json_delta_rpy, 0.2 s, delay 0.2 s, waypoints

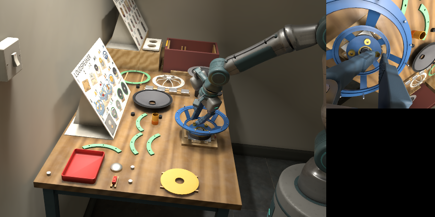R 536 -13 78, 30 -17 -94, 83 -44 35, 16. Base. Camera 185 1121 762, 35 -80 -49, -90 -44 8

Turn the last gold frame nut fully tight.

{"arm": {"position": {"x": 0.8, "y": -1.3, "z": 1.3}, "rotation": {"roll": 0.3, "pitch": 0.1, "yaw": 27.8}, "grip": 0.21}, "base": {"forward": 0.2, "left": -0.4, "turn_left": 0.0}}
